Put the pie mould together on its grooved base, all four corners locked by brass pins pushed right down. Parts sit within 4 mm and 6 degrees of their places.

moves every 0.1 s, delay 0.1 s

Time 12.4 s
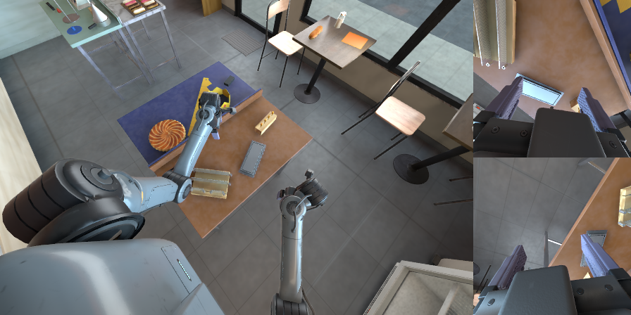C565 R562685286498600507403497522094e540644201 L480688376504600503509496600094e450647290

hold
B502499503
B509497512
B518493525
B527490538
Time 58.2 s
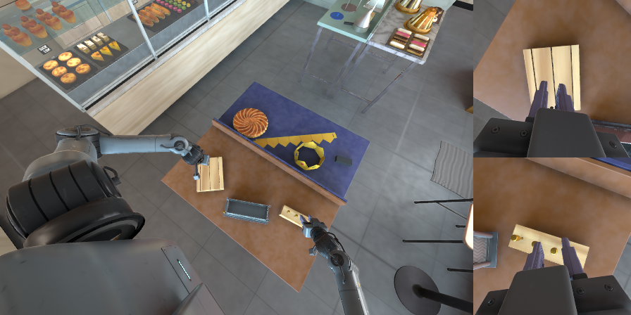C566 R591732268501584554600500499032e579632169 L459716338504597526599500483018e387613308

R500510500
hold
R501500500
R500500500500501500476
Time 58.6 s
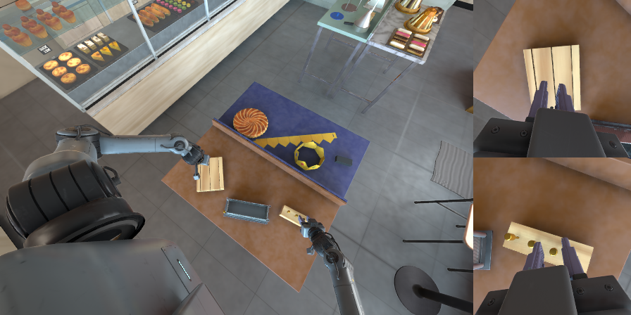C566 R591736268501584555600500499032e577633170 L459716338504597526599500483018e387613308

hold
hold
hold
hold
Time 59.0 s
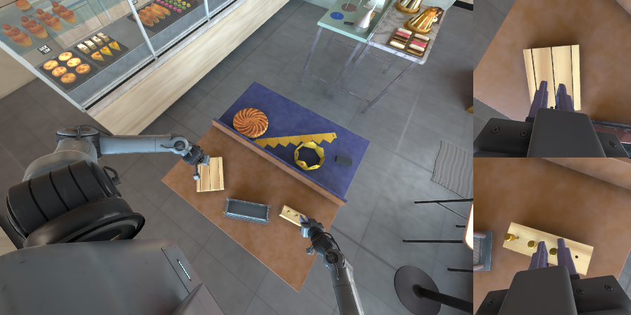C566 R591736268501584555600500498014e577633170 L459716338504597526599500483018e387613308

hold
R500498500
R500486500
R500473500
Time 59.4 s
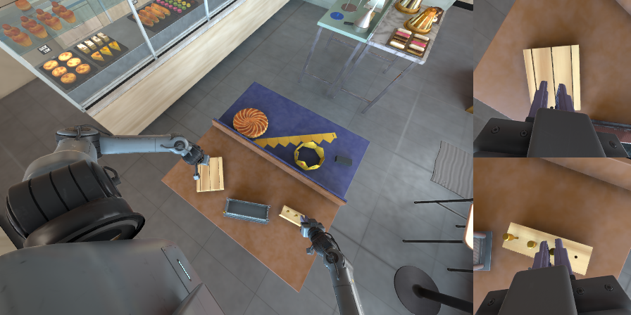C566 R591735268501584554600500498012e578632169 L459716338504597526599500483018e387613308

R500466499
R498463500500499501500
R487462504500498501500
R475464508500496500500
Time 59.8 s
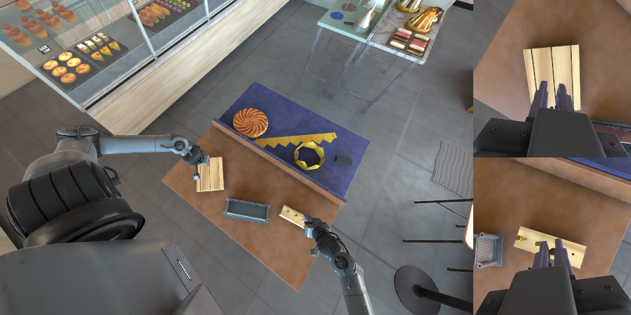C566 R590720268500584554600500499012e583628161 L459716338504597526599500483018e387613308

R462475511500494500500e504497501
R454487513500493501500
R450495514500493501500
R449499514499493501500
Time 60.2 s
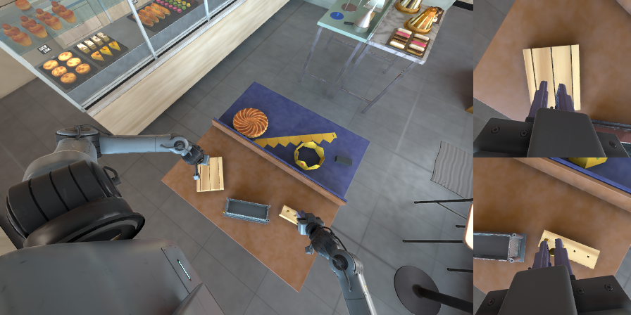C566 R573710273495584554600501508012e582628163 L459716338504597526599500483018e387613308

R450500514499493501500
R450500514500492501500
R450500514500492501500e489509519
R450500514500493501500e488508521
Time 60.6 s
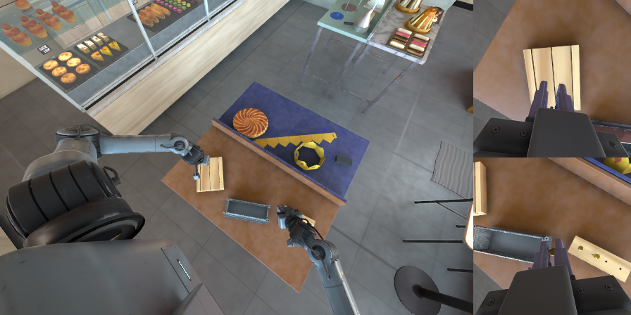C566 R550710279488584553598502519012e577633171 L459716338504597526599500483018e387613308

R450500514499493501500
R450501513499493501500
R450500513500493500500
R450500513500492500500
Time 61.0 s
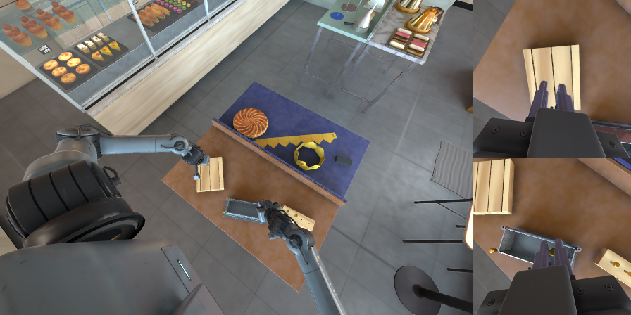C566 R528710285481584550595503530012e570638181 L459716338504597526599500483018e387613308

R450500513499493501500
R450500513499493501500e480506527
R450502513500492501500e479504528
R453504513500493500500
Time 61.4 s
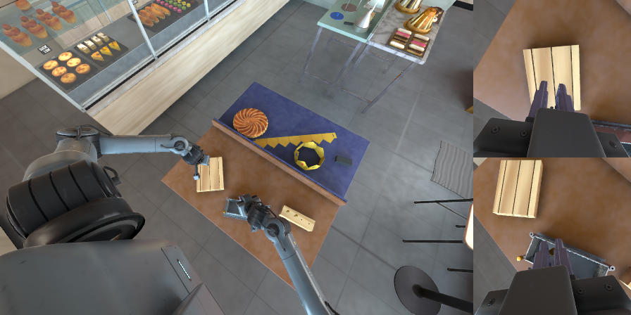C566 R506711290475585547591504540012e560640193 L459716338504597526599500483018e387613308

R461510510499495500500
R472515507500496501500
R487510503
R497503501500499500500
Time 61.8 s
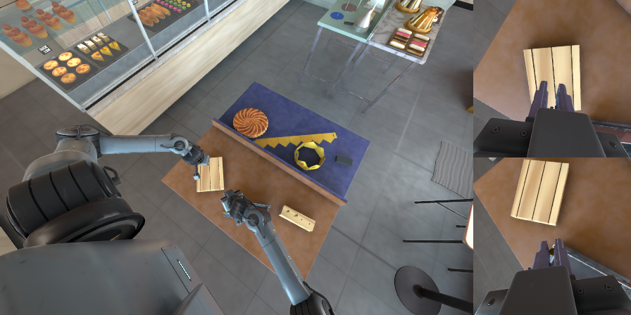C566 R490715294471585545588505547012e552641199 L459716338504597526599500483018e387613308

hold
hold
R500504500501500499500
R500508501503500498500
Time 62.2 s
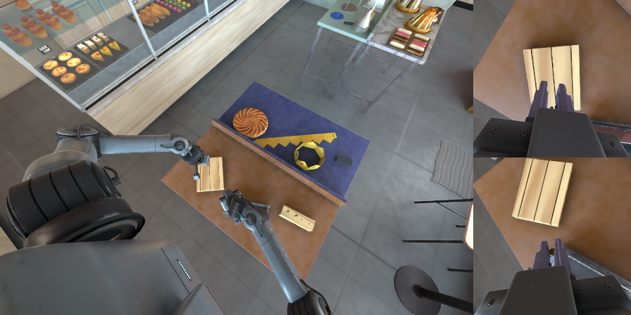C566 R490716295471585545588505548012e552641199 L459716338504597526599500483018e387613308

R499509500
R500509500
R501510499
R501512498
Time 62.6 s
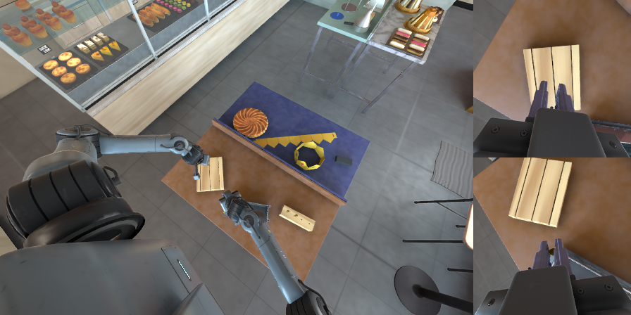C566 R490719295472584547588502548012e551642199 L459716338504597526599500483018e387613308

R502517497
R503522497
R503525497
R503526497
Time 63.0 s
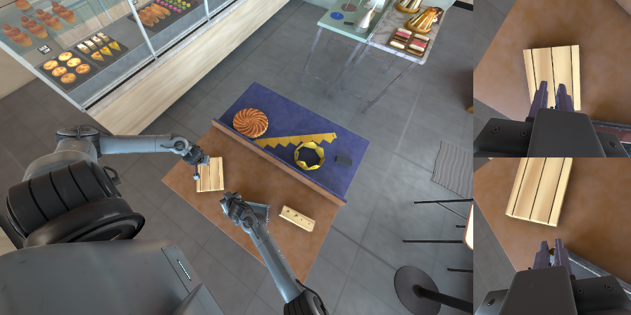C566 R490725295471583548588503548012e548643199 L459716338504597526599500483018e387613308

R503528496
R504534492
R505530490
hold
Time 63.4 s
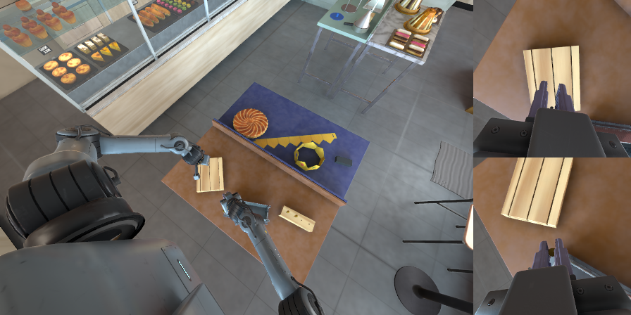C566 R490733295471583548588503548012e545644201 L459716338504597526599500483018e387614308

R503507495
hold
hold
R502503496
R502501497498501499514
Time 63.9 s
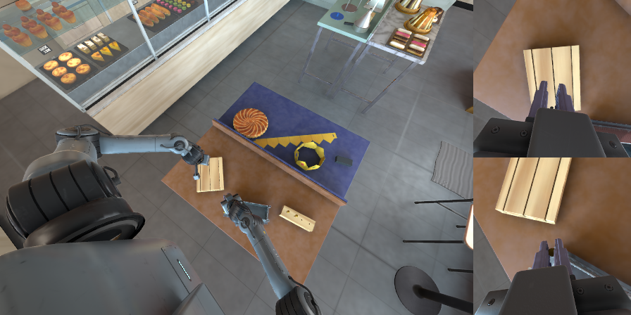C566 R490734295471583548588502548012e545643201 L459716338504597526599500483018e387613308

R501500498
R501500499498500499500
hold
hold
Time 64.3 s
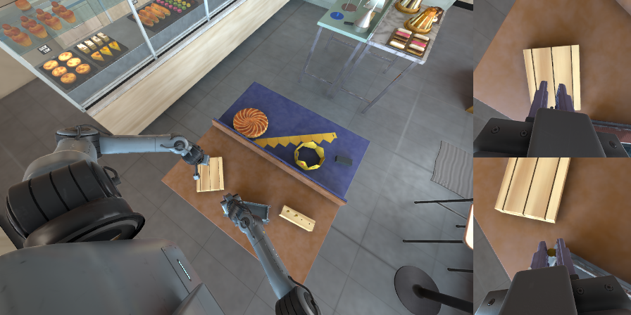C566 R491734294472584547588502547026e545643201 L459716338504597526599500483018e387613308

hold
R500499500
R500493500501500499500e506498500
R500488500501500498500
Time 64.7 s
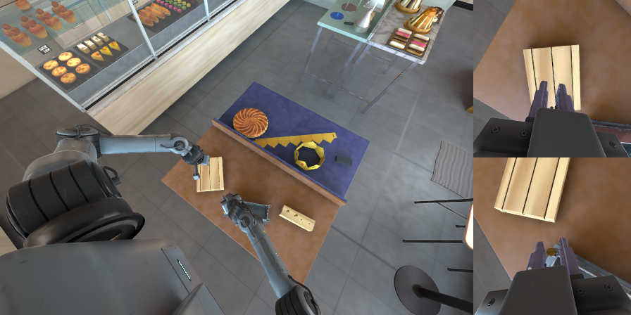C566 R491733295473584547588502547026e546643201 L459716338504597526599500483018e387613308

R500491499
hold
R500500500501500500500
hold
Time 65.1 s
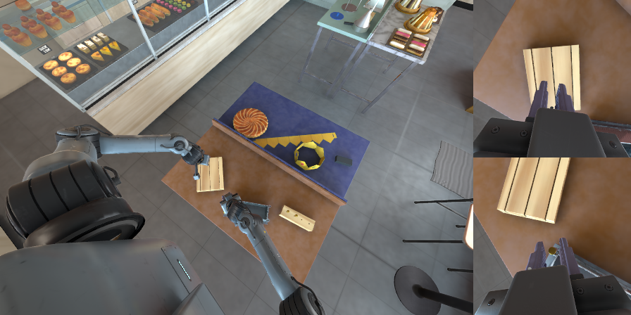C566 R491730294474584548588500547026e547643200 L459716338504597526599500483018e387613308

hold
R499501499
R499502498500500500474
R500502499
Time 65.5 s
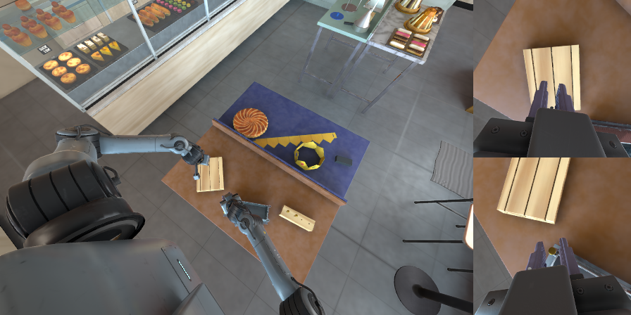C566 R490731294474584548588500548026e547643200 L459716338504597526599500483018e387613308

hold
R500500500
hold
hold
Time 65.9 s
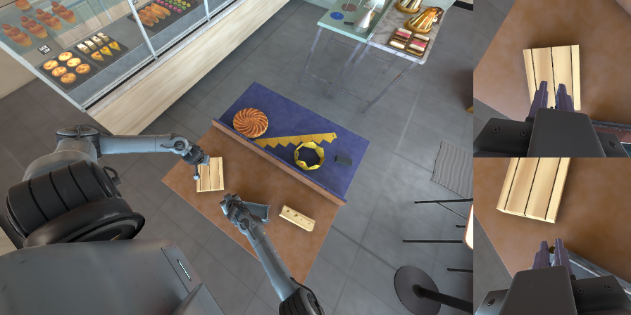C566 R490731294474584548588500548012e547643200 L459716338504597526599500483018e387613308

R500501500
R501505499
R501510498
R502514496
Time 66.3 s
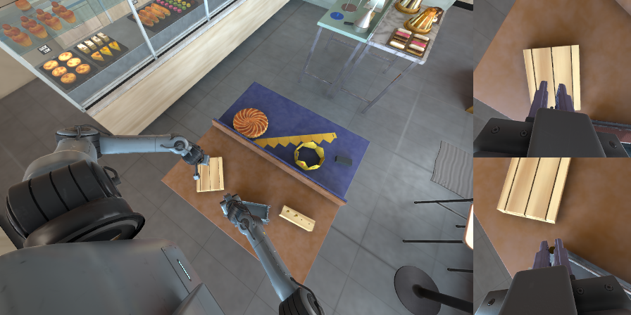C566 R490732294474583549588500548012e546643200 L459716338504597526599500483018e387613308

R503516494
hold
R503508496
hold
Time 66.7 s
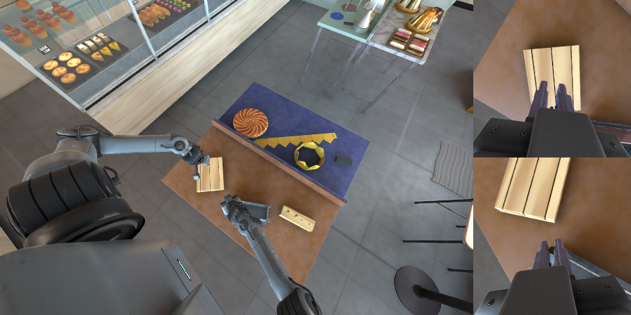C566 R490734294473583549588500548012e546643200 L459716338504597526599500483018e387613308

hold
R501504497
R501501499498500499515
hold
R500500500
hold
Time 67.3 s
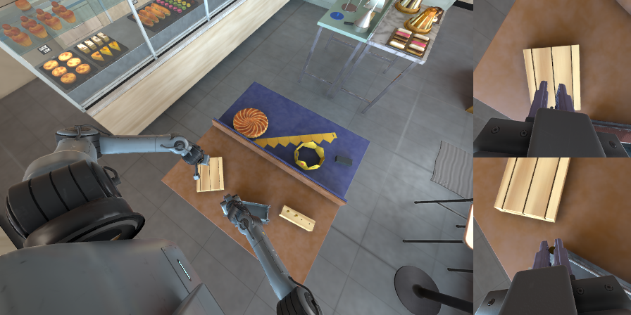C566 R490734294474584548588500548016e545643201 L459716338504597526599500483018e387613308

R500500500
hold
R501497499500500500506
R508485498500501500500
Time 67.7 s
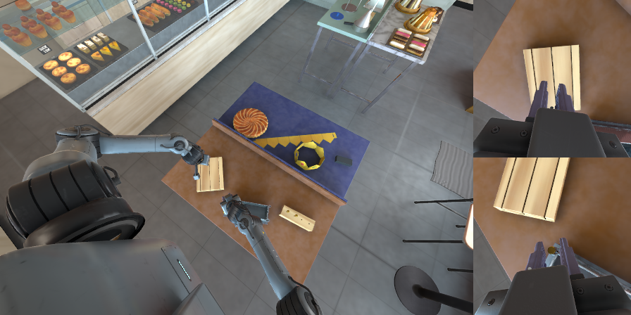C566 R490734294474584548588500548033e546643200 L459716338504597526599500483018e387613308

R519474496500503500500
R535478492499505500500
R547490489499506499500e530494480
R553498488499506499500e529493480
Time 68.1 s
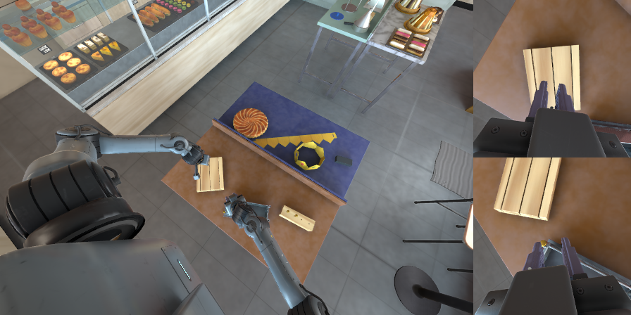C566 R499726292476584548590500544033e554642195 L459716338504597526599500483018e387613308

R553500488499507500500e525493479
R553502487499507500500e522493479
R553502487500507500500e520493480
R553502488500507500500e519492481
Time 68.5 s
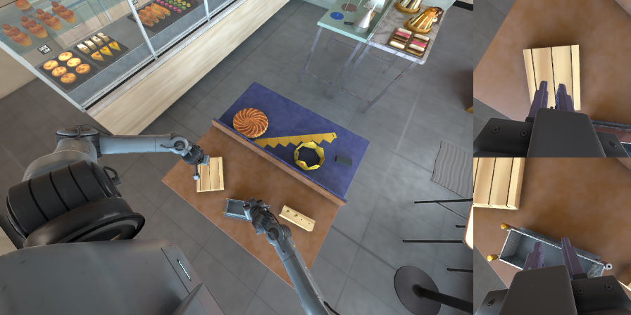C566 R525725286483585550594500533033e567639184 L459716338504597526599500483018e387613308

R553502488500507500500e518491483
R553502488500507500500
R553502487499507500500
R553502487499507500500
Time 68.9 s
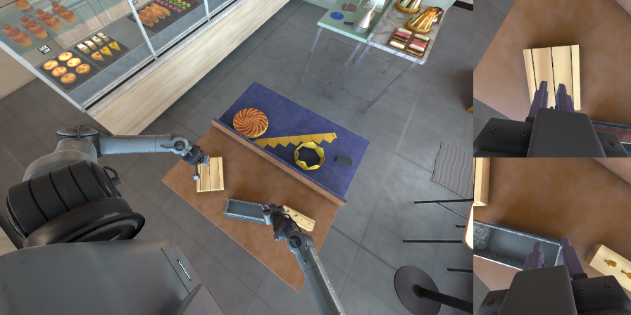C566 R549726280488585551597500523033e575635176 L459716338504597526599500483018e387613308

R553501488500507500500
R553502487500507500500
R550502488500507500500
R540501491501506499500
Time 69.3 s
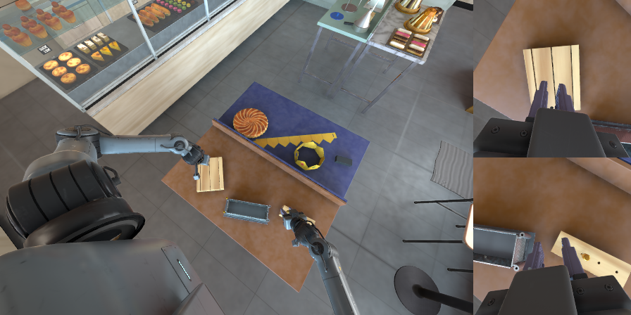C566 R572727275493585551599501512033e579631172 L459716338504597526599500483018e387613308

R527500494501504499500
R513501496
hold
hold
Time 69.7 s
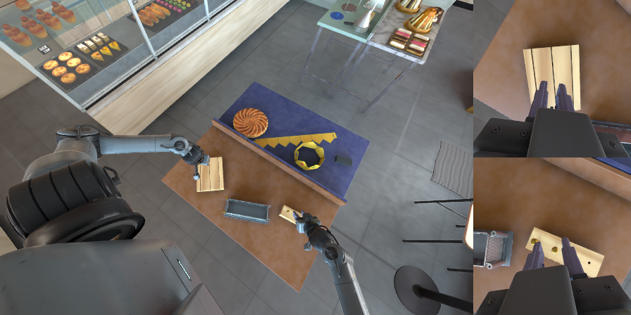C566 R582727272496585553600500507033e581630170 L459716338504597526599500483018e387613308

hold
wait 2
R499500501
hold
hold
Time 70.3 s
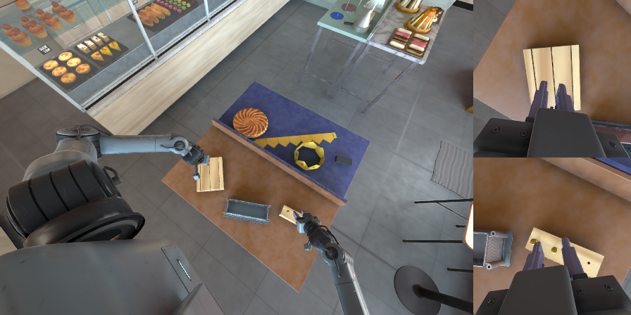C566 R582727273496585553600500507033e580630170 L459716338504597526599500483018e387613308

hold
R500509499
R500518499e496504509
R499521499
